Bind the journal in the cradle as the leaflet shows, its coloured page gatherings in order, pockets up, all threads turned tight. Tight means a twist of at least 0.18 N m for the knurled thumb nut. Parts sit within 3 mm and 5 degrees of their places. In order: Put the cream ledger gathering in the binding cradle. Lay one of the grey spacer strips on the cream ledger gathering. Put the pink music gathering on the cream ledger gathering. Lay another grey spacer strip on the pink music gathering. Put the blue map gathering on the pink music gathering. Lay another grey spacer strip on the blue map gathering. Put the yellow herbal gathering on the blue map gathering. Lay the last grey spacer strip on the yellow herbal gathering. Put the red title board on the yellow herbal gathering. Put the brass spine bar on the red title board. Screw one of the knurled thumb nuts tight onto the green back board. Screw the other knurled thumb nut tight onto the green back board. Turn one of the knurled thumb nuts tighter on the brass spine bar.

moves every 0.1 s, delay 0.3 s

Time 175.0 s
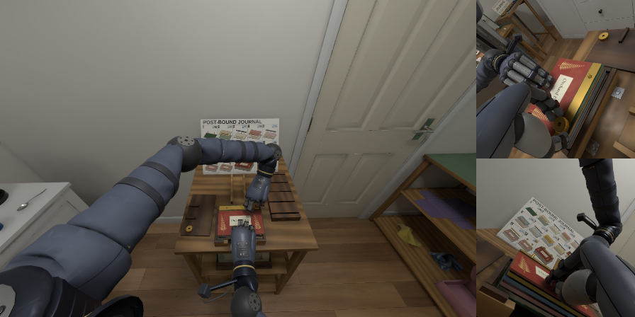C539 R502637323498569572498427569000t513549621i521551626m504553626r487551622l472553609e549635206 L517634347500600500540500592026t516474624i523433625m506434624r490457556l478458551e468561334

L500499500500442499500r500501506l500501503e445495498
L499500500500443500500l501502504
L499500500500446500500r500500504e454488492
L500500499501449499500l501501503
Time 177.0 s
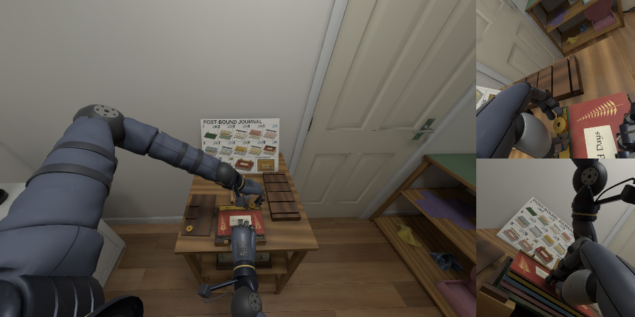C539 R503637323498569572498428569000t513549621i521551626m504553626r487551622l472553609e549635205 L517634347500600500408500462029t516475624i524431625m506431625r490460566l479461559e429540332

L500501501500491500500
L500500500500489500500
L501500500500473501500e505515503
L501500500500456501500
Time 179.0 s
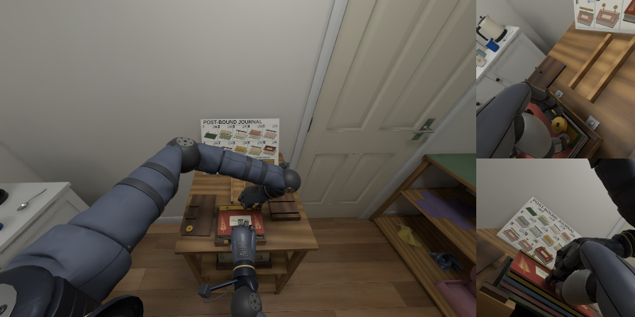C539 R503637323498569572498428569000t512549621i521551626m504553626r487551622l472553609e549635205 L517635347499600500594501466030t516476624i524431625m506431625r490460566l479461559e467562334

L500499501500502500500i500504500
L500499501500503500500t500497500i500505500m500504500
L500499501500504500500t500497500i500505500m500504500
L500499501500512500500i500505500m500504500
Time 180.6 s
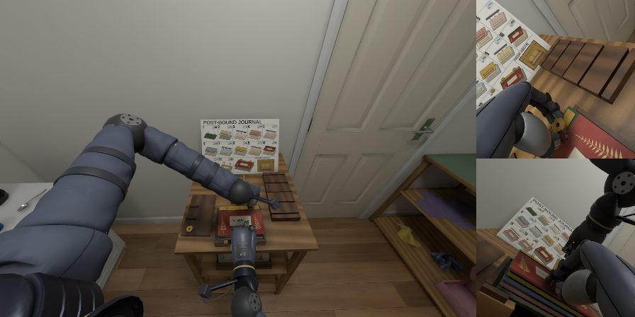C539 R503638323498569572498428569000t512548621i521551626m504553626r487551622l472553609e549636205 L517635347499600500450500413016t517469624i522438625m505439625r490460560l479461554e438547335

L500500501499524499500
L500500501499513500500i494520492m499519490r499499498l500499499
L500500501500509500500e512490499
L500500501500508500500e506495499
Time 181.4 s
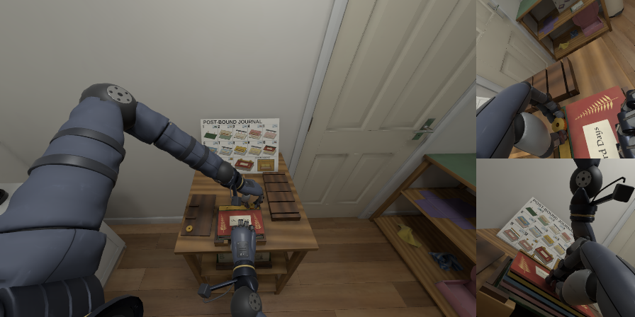C539 R503637323498569572498427569000t512549621i521551626m504553627r487551622l472553609e549635205 L517634347500600500403500475016t515469624i523439626m506438625r490458556l478459551e439530331

L501500500500509500500
L500500501500509500500
L500500501500509500500
L500500501500509500500
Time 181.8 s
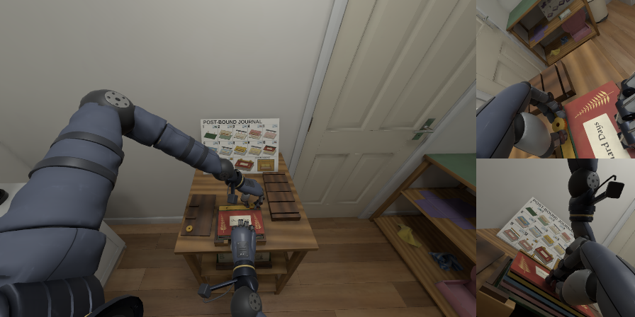C539 R503637323498569572498427569000t512549621i521551626m504553627r487551622l472553609e549635205 L517635347500600500401500486015t515469624i526440625m506438625r490457556l478459551e436533332

L500500501500509500500
L500500501500518500500
L500500501500529500500e497530501
L500500501500535499500t506463481
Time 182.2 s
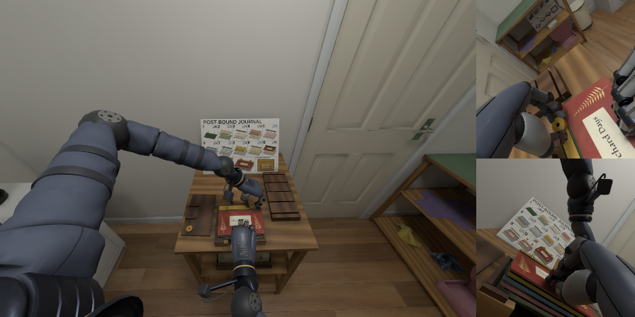C539 R503637323498569572498427569000t512549621i521551626m504553627r487551622l472553609e549635205 L517635347500600500400500500015t515469624i526440625m506438625r490457556l478459551e429543332

L501500501500542500500
L501500501500551500500e537517508
L501500501500556500500
L501500500500557500500
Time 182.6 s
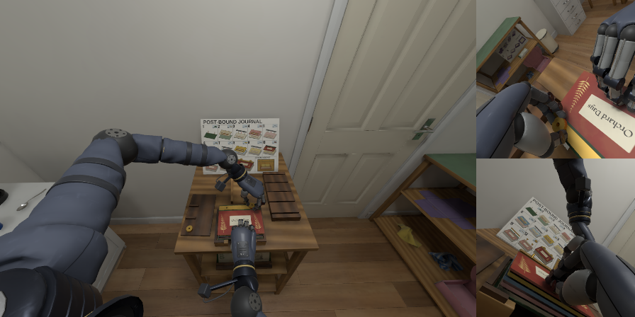C539 R503637323498569572498427569000t512549621i521551626m504553627r487551622l472553609e549635205 L517635347500600500410500543015t516469624i526440625m506438625r490457556l478459551e428555333

L501500500501557501500e556505503
L501500500501557501500
L501499500501557501500e551496497
L501499500500557501500t502464482
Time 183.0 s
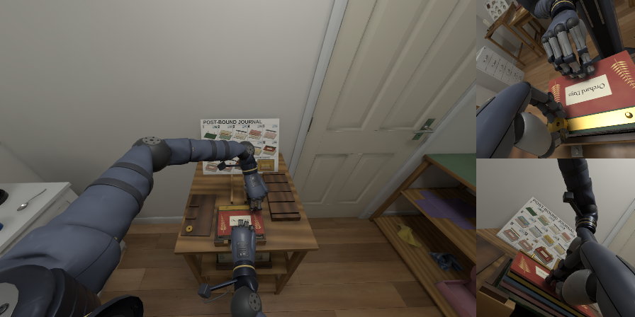C539 R502637323498569572498428569000t512549621i521551626m504553627r487551622l472553609e549635205 L517635347501600500471501596014t518468623i526440625m506438625r490457556l478459551e446562335

L501499500501557501500e534490494
L500499500501556501500
L500499500501540501500
L500499500501517501500
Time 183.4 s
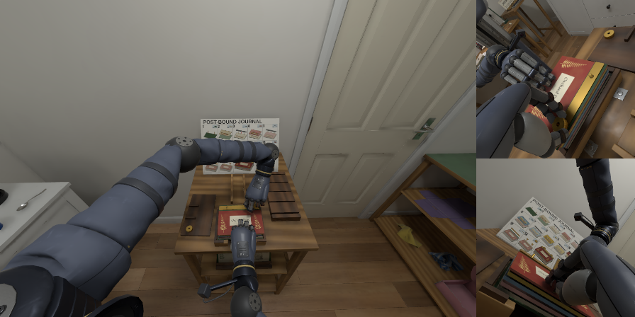C539 R502637323498569572498428569000t512549621i521551626m504553627r487551622l472553609e549635205 L517635347501600499554500584014t518468624i526440625m506438625r490457556l478459551e467562334

hold
Li494521490
Lt501467485i494519491m499517491
L500499500501499500500t500484495i495508497m500508497
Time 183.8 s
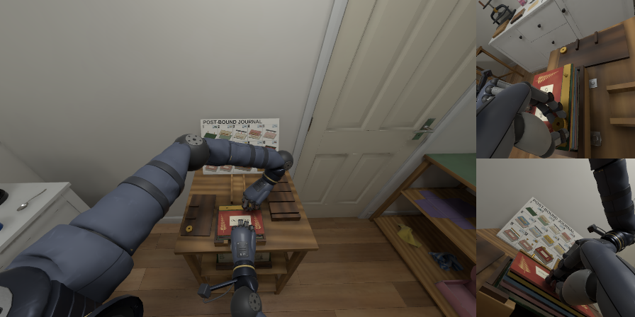C539 R502637323498569572498428569000t512549621i521551626m504553627r487551622l472553609e549635205 L517635347500600499586500551014t517468624i526440625m506438625r490457556l478459551e473559333

L499499500500497500500t501501500i497497501m501500500
L500499499500493500500t502502500i500496501m501499500
L500500499500487500500t502502499i500496500m500498499e499501501
L500499500500472500500t501502500i500496500m500497500
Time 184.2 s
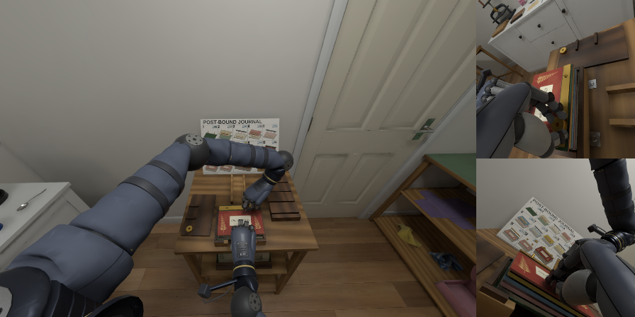C539 R502637323498569572498428569000t512548621i521551626m504553627r487551622l472553609e549635205 L517635347500600500585500552015t516469624i527442625m505437625r490457556l478459551e473559333

L500497501501455500500t500504500i499492500m500494500r500501502l500501502e482505504
L499498501500446500500t498504500i498494500m500496500r500502506l501502505
L499500501500443499500t498502500r500501504l500501504e461504506
L499500501500442499500i498499500r500503504
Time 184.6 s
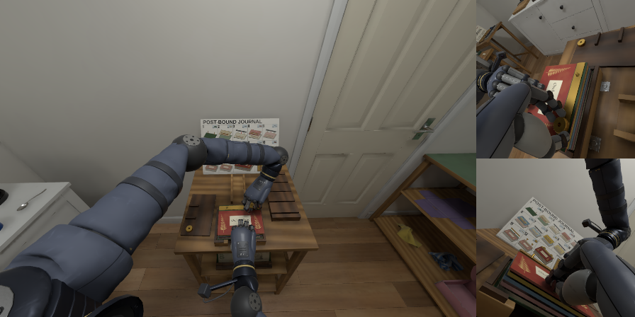C539 R502637323498569572498427569000t512549621i521551626m504553627r487551622l472553609e549635205 L517634347500600500564500577023t517473624i527436625m506434625r490457556l478459551e471560334

L499499500500442499500r500502504l500500502e448498503
L499500500500443500500i499500500
L499500500500443500500e446492495
L500500500500444499500r500500502l500500502
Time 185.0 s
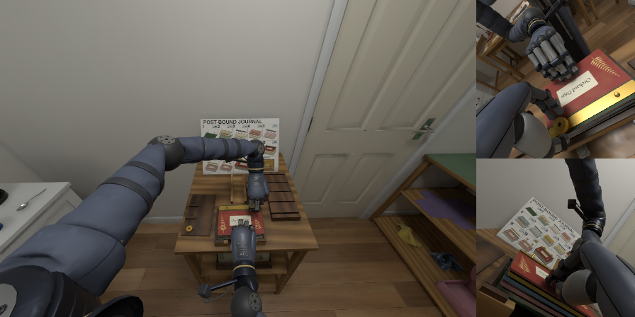C539 R502637323498569572498428569000t512549621i521551626m504553627r487551622l472553609e549635205 L517634347500600500482500598030t515476624i524431625m506431625r490460561l478460555e455562336

L500500500501446499500e460482492
L500500499501455499500r500499501
L501499498500468499500r500499501l501500501
L501500499500477499500e497477498
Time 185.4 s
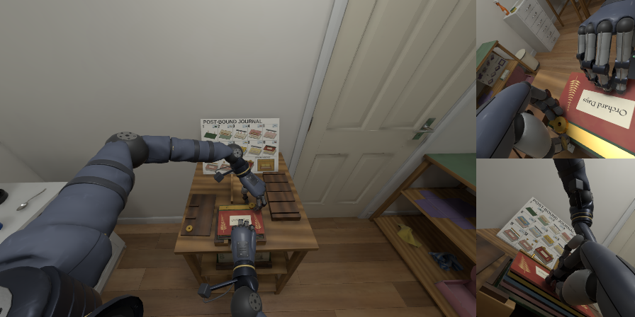C539 R503637323498569572498428569000t512549621i521551626m504553627r487551622l472553609e549635205 L517633347499600500414499551030t515476624i524431625m506431625r490461565l478460558e433558334

L500501500500480500500
L500501500500480500500
L501500500500480500500
L500500501500484500500e531458498
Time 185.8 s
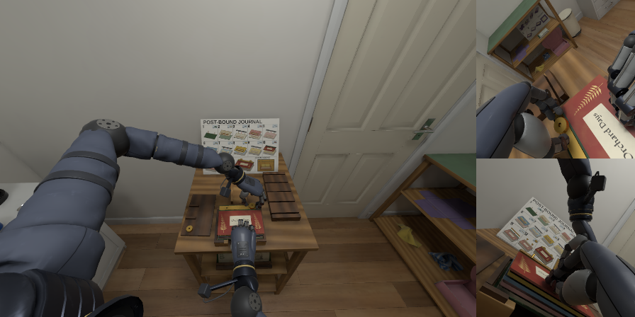C539 R503637323498569572498427569000t512548621i521551626m504553627r487551622l472553609e549635205 L517634347500600500400500506030t515476624i524431625m506431625r490460566l479460559e426549332

L500500500500488500500e518477498
L501500498499490500500
L500500500499491500500
L498500502500490500500e477525500
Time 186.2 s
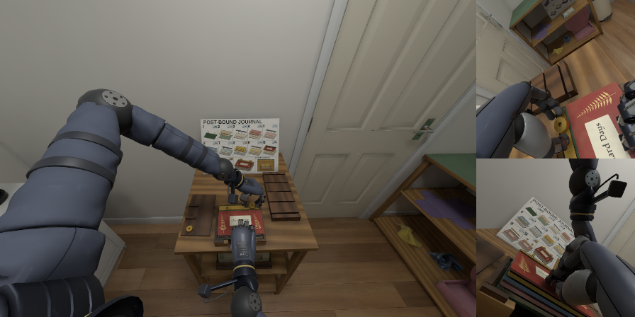C539 R502637323498569573498427569000t512549621i521551626m504553627r487551622l472553609e549635205 L517634347500600501402500480030t515476624i524431625m506431625r490460566l479460559e435532332

L500500502501490500500
L501500501500491500500
L501500500500491500500
L500500500500491500500
